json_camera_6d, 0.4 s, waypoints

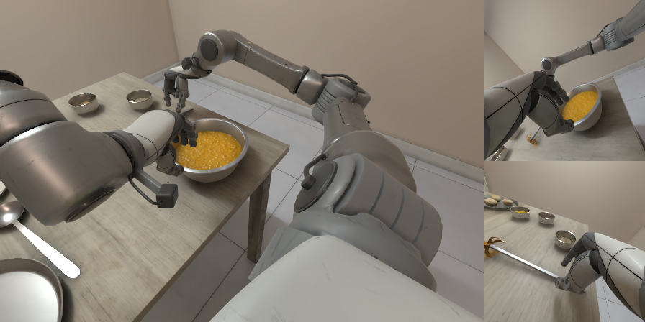R -212 -173 727, -29 80 52, -75 -53 40, 15, tips 15 28 134, 17 73 136, 7 47 81, -11 43 72. L -111 -12 448, 10 35 93, -20 92 -32, 41, tips 14 -22 134, 25 -79 136, 6 -80 135, -11 -80 131. Camera 446, 0 -70 -71
{"right": {"position": [-0.212, -0.173, 0.727], "rotation": [-0.594, 0.276, -0.756, -0.751, -0.527, 0.398], "gripper": 0.015, "thumb": [0.015, 0.028, 0.134], "index": [0.017, 0.073, 0.136], "middle": [0.007, 0.047, 0.081], "ring": [-0.011, 0.043, 0.072]}, "left": {"position": [-0.111, -0.012, 0.448], "rotation": [0.974, 0.160, -0.159, -0.204, 0.924, -0.323], "gripper": 0.041, "thumb": [0.014, -0.022, 0.134], "index": [0.025, -0.079, 0.136], "middle": [0.006, -0.080, 0.135], "ring": [-0.011, -0.080, 0.131]}}

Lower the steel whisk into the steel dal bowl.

{"right": {"position": [-0.211, -0.171, 0.728], "rotation": [-0.594, 0.276, -0.756, -0.751, -0.527, 0.398], "gripper": 0.008, "thumb": [0.015, 0.032, 0.134], "index": [0.017, 0.069, 0.135], "middle": [0.007, 0.047, 0.080], "ring": [-0.011, 0.044, 0.071]}, "left": {"position": [-0.111, -0.013, 0.447], "rotation": [0.974, 0.160, -0.159, -0.204, 0.924, -0.323], "gripper": 0.041, "thumb": [0.014, -0.022, 0.134], "index": [0.025, -0.079, 0.136], "middle": [0.006, -0.079, 0.135], "ring": [-0.011, -0.080, 0.131]}}
